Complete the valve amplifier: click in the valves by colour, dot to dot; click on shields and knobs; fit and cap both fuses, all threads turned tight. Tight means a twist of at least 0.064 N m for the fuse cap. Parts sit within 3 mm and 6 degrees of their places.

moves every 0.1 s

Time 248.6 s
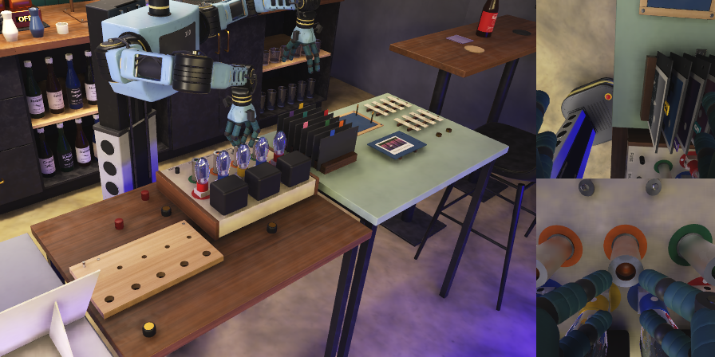C532 R491697610505600495576500565018t518483631i519517631m481519631r481481631e460616547 L539660698500600500569500427112t519566631i519434631m481434631r481566631e488624752

R499502500t500508497i500487495m500488496r500512496
R499502499t500501500i500499500m500498500r500502500
R499502499t500499501
R499502499
R498504500i500503501
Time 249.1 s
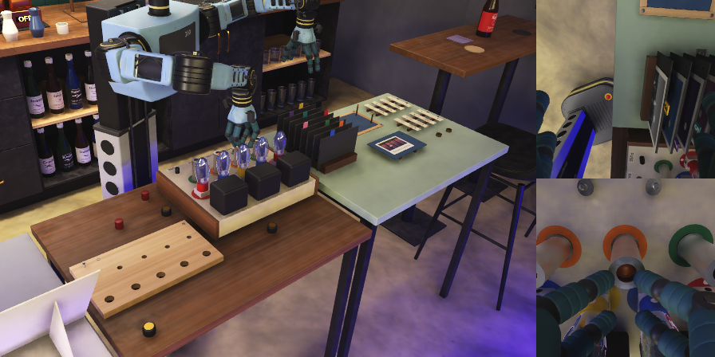C532 R491698610505600495576500565014t518484631i519514630m481516631r481484631e460617547 L539660698500600500569500427112t519566631i519434631m481434631r481566631e488624752

R498507499500500501500i500503501
R499509499
R499511498i500504502
R498513498i500505502
R498514497i500505503
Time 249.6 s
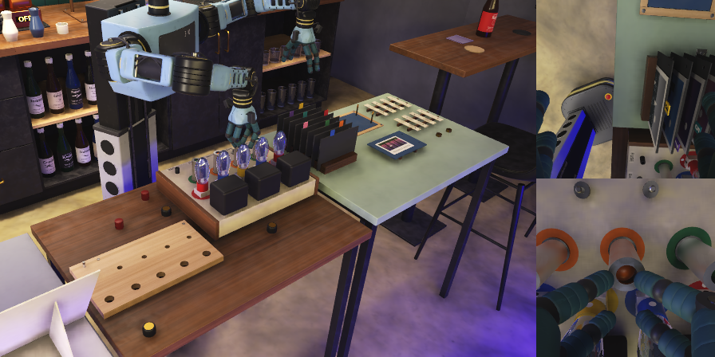C532 R491699611504600496576499564015t518483631i519514629m481516631r481484631e460618547 L538660699500600500569500427112t519566631i519434631m481434631r481566631e488624752

Ri500505504
R498511498t500503499i500506503m500498499r500502499
Rt500508497i500499500m500492497r500508497
R498511499
Rt500507498i500498501
